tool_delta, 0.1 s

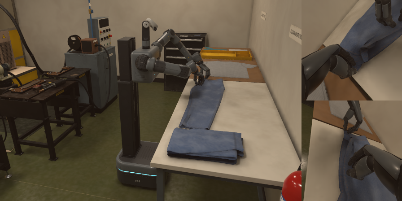R 413 742 2221, 1 100 1, 82 -1 58, 11, tips 17 33 124, 25 60 125, 6 61 125, -14 60 121. L 508 743 2408, 1 100 -1, -76 1 65, 6, tips 17 -35 123, 24 -58 124, 6 -58 124, -14 -59 121. Base. Camera 1590, -1 37 93, 100 2 0

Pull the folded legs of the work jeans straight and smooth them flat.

R499501483500500498505t500498500i500503500m500502500r500502500 L501500485502500500506t500502500i500496500m500497500r500497500 B500500500
